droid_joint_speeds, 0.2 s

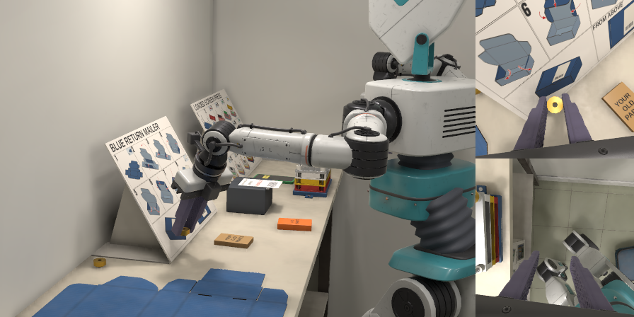R joints 106 36 -81 129 -68 96 -30, 291 -110 148, 0 0 -100, -82 -58 0, 54. L joints 93 138 -90 107 101 -66 -27, 204 647 67, 47 5 -88, 10 -99 -1, 26. Torso joints 271. Base. Camera -1026 1425 561, 78 -59 -22, -60 -80 1

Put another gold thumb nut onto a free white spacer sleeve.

[0.01, 0.00, 0.01, -0.01, 0.01, 0.01, 0.00, 0.58, -0.21, -0.25, 0.14, 0.74, -0.33, 0.21, 1.08, 0.86, -0.004, 0.000, 0.000, 0.00]
